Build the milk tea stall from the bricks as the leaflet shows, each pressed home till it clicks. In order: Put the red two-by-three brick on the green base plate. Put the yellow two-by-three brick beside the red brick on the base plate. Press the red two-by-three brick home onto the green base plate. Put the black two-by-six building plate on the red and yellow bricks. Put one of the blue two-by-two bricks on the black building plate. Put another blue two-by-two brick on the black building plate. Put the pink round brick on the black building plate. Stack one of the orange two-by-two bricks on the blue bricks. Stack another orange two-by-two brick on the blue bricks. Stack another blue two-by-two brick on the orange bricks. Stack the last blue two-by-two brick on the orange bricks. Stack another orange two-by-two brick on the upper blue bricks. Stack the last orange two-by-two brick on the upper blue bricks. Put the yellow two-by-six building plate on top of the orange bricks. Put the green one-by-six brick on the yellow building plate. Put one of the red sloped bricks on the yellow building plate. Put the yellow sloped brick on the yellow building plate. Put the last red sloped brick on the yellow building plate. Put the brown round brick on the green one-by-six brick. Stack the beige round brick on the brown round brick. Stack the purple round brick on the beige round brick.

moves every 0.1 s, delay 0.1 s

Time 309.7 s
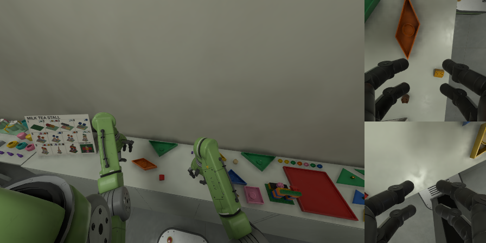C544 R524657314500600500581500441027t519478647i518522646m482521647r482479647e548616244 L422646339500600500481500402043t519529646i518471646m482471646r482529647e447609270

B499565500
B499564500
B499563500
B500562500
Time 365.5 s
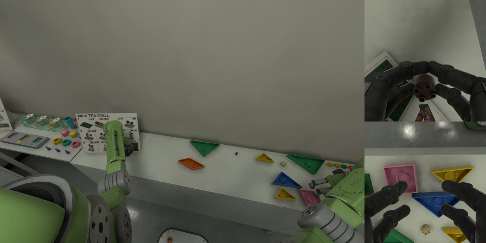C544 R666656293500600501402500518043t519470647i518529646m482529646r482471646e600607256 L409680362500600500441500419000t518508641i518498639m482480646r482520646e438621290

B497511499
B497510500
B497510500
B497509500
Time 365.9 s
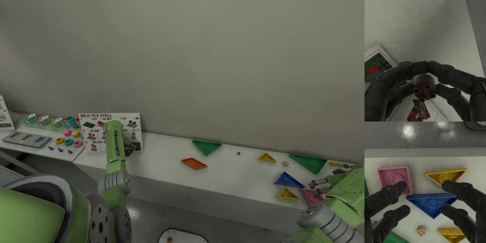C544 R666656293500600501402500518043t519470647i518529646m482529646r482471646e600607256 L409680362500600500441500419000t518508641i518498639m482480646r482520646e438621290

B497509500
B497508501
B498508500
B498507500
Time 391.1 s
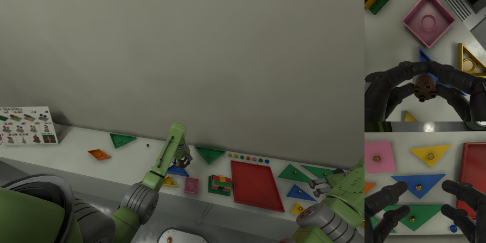C544 R666656293500600501402500518043t519470647i518529646m482529646r482471646e599607256 L504667335510598483414500448000t518508641i518498639m482480646r482520646e467616275

L521493490502537501500e515492504
L521492489502537500500e514492501
Re501500501 L521492489502536499500e513490499
L521492489503536499500e512493498
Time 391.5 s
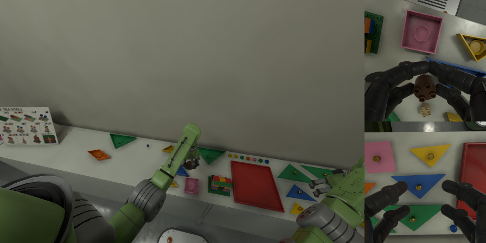C544 R666657293500600500402500518043t519470647i518529646m482529646r482471646e599607256 L514665331499599483400499501000t518508641i518498639m482480646r482520646e473614277

L521492490503537499500e512496497
L521492490502537498500e512498497
L521493490502537498500e511497497
L520495489502537498500e510500496
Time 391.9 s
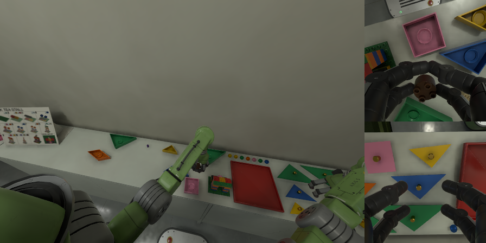C544 R666657293500600501402500518043t519470647i518529646m482529646r482471646e599608256 L523662327493599489415500553000t518508641i518498639m482480646r482520646e477612276

L521495489502538498500
L521497489502537497500
L521498489501537497500
L521500489500537497500
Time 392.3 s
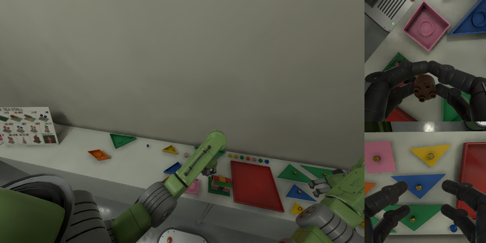C544 R666656293500600501402500518043t519470647i518529646m482529646r482471646e599607256 L532660323492600497455499590000t518508641i518498639m482480646r482520646e481613273

L521500490500537497500
L520502489500537497500
L520502490500537496500
L518503491500534497500
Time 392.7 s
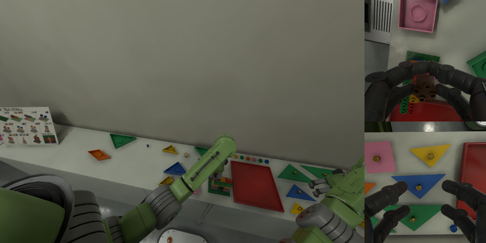C544 R666657293500600501402500518043t519470647i518529646m482529646r482471646e599607256 L542661319495600500509500600000t518508641i518498639m482480646r482520646e485616273

L516503491499529497500
L513503492499523498500
L510502495500517498500
L507502496500511499500
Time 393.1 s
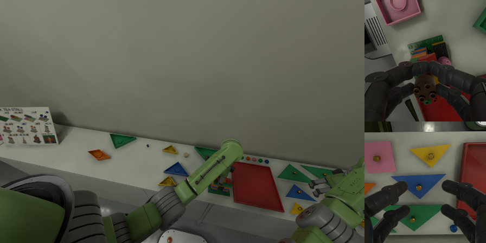C544 R666657293500600501402500518043t519470647i518529646m482529646r482471646e599607256 L549662315498600500550500586000t518508641i518498639m482480646r482520646e489619272

L505501496499507499500
L502500497
L500500498500501499500
L499499499
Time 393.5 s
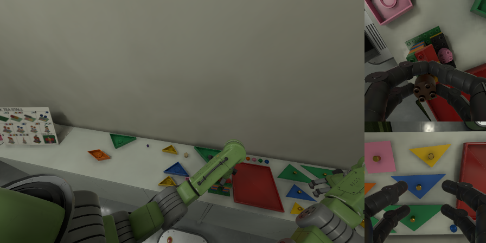C544 R666657293500600501402500518043t519470647i518529646m482529646r482471646e599607256 L552663314499600500560501580000t518508641i518498639m482480646r482520646e490619272

hold
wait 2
L498499500
hold
hold
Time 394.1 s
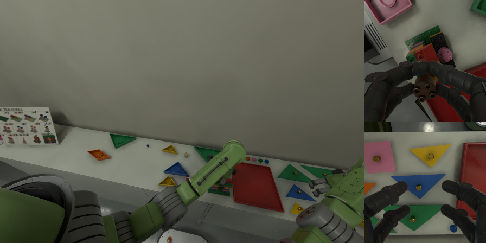C544 R666657293500600501402500518043t519470647i518529646m482529646r482471646e599607256 L552663314500600500560500580000t518508641i518498639m482480646r482520646e490620272

hold
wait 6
L500504499
L502508499500501500500
L501509499
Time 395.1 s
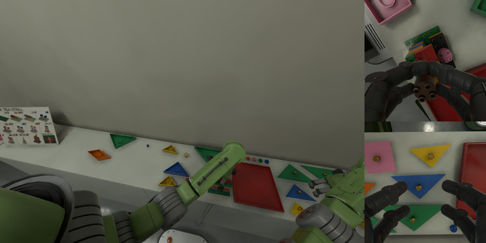C544 R666657293500600501402500518043t519470647i518529646m482529646r482471646e599607256 L552664314500600500560500580000t518508641i518498639m482480646r482520646e490620272

L500508499
L499506499
L498503499
hold
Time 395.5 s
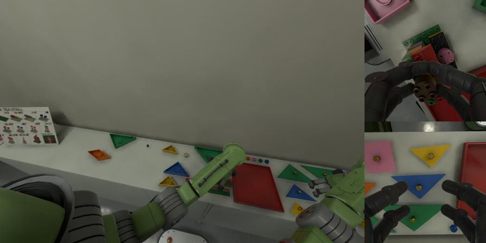C544 R666657293500600501402500518043t519470647i518529646m482529646r482471646e599607256 L553668314500600500561500579000t518508641i518498639m482480646r482520646e490621272

L498500498
L499500498
L500500499
L500500500
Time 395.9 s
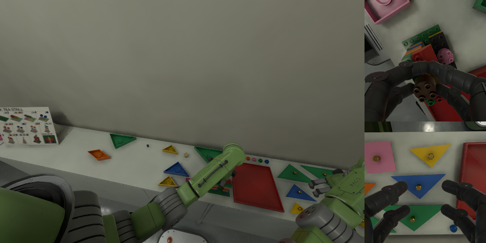C544 R666657293500600501402500518043t519470647i518529646m482529646r482471646e599607256 L553668314500600500561500579000t518508641i518498639m482480646r482520646e490622272

L499500501
L498500501
L497500500
hold
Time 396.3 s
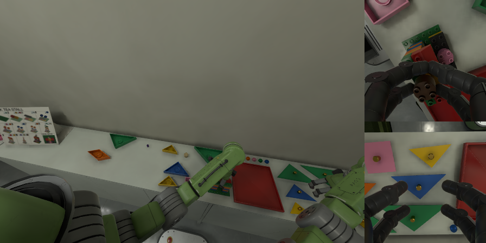C544 R666657293500600501402500518043t519470647i518529646m482529646r482471646e599607256 L553668315500600500561500579000t518508641i518498639m482480646r482520646e490622273

L498501498
L499503498
L499505498m500536481
L499506498
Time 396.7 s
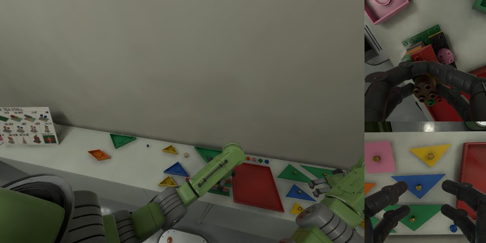C544 R666657293500600501402500518043t519470647i518529646m482529646r482471646e599607256 L553668315500600500561500579000t518508641i518498639m482480645r482520645e490622272

L499508499
L498509499500500501500
L498509498
hold
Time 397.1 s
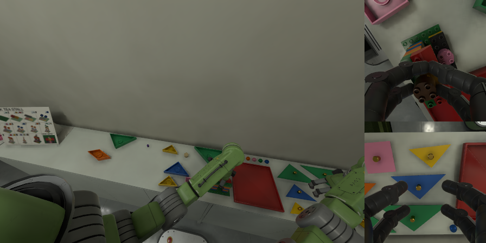C544 R666657293500600501402500518043t519470647i518529646m482529646r482471646e600607257 L553669315501600500561500579000t518508641i518498639m482480645r482520645e490622273

hold
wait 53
L498504498t501491496i500512494m500532485r500468485
L498500498t501502500i500497501m500517494r500483494
L499500498t500516504i500479506m500498500r500501500
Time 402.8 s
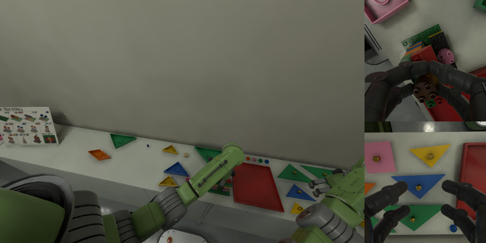C544 R666656293500600501402500518043t519470647i518529646m482529646r482471646e600607257 L553669315501600500561500579000t518509642i518498639m482480645r482521645e490622273

L499500499t500520504i500473507m500491501r500508501
Lt500517504m500491501r500509501
Lm500491502r500509502
Li500493501m500497501r500504501
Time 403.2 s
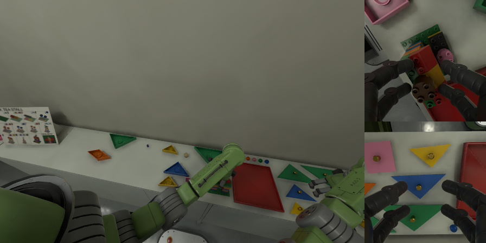C544 R666656293500600501402500518043t519470647i518529646m482529646r482471646e599607256 L553669314500600500561500579036t519528646i518476645m482472646r482528646e490622272

Li500494501r500501500
L499497499r500499500
L499493499i500495502m500501500
L499487499i500497501
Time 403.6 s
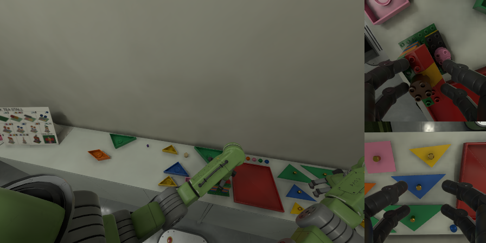C544 R666656293500600501402500518043t519470647i518529646m482529646r482471646e599607256 L553668314499600500561500579043t519529646i518470646m482470647r482530647e490622272

L497483501i500501500m500501500
L487484513500497500500
L477489528500495500500e494497513
Re501500501 L470495538500493500500e493501517
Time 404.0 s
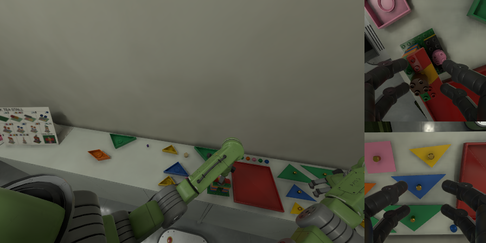C544 R666656293500600501402500518043t519470647i518529646m482529646r482471646e599607256 L550662318500600500559500581043t519529646i518470647m482471647r482529647e490619274

L466502543500492500500i500501500
L466513542500491500500
L468523539501491500500
L470530537501492500500
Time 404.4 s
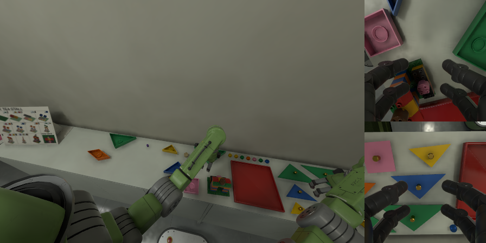C544 R666656293500600501402500518043t519470647i518529646m482529646r482471646e599607256 L537665336500600499549501587043t519529646i518471647m482471647r482529647e486619281

L471532536501492500500
L471531537501491500500
L470527538502491500500
L471521536502492500500
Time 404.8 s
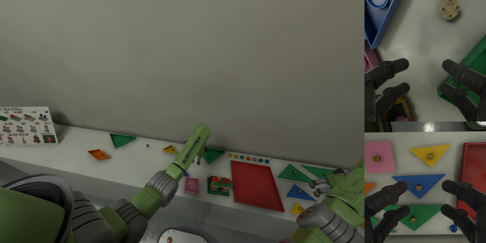C544 R666656293500600501402500518043t519470647i518529646m482529646r482471646e599607256 L525678352500600499537501593042t519529646i518471647m482471647r482529647e482623288

L474516532501494500500
L479510526501495500500
L483506520502496500500
L489503513
